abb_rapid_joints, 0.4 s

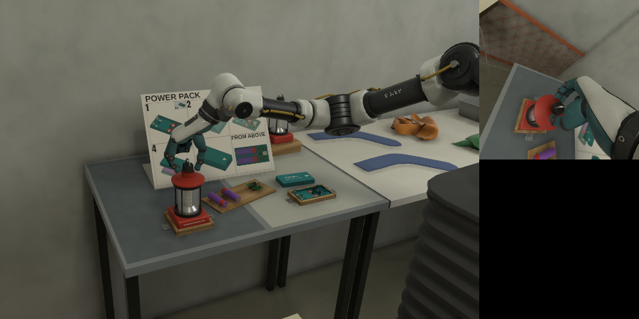R joints 17 55 87 42 -70 20, 487 -582 173, -1 -1 -100, 93 -38 -1, 36, tips 15 21 124, 24 72 125, 6 72 125, -10 40 66, -21 39 59. Torso joints 381. Base. Camera 896 352 658, -47 -78 -41, -86 50 4
MoveAbsJ [17.1,55.2,87.1,41.5,-70.1,20.1], vmax, fine, tool0;
g_MoveTo 35.6;
Set_thumb [15.0,21.3,124.4];
Set_index [23.6,72.0,125.3];
Set_middle [6.5,71.8,125.0];
Set_ring [-9.7,40.4,66.0];
Set_little [-21.3,38.7,58.6];
Set_torso [381.1];
Set_base [0.0,0.0,0.0];

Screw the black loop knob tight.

MoveAbsJ [29.3,56.7,70.2,70.3,-75.5,-34.3], vmax, fine, tool0;
g_MoveTo 35.8;
Set_thumb [15.0,21.4,124.4];
Set_index [23.6,72.6,125.2];
Set_middle [6.5,71.7,125.1];
Set_ring [-9.8,40.4,66.2];
Set_little [-21.3,38.9,59.8];
Set_base [0.1,-0.1,0.0];
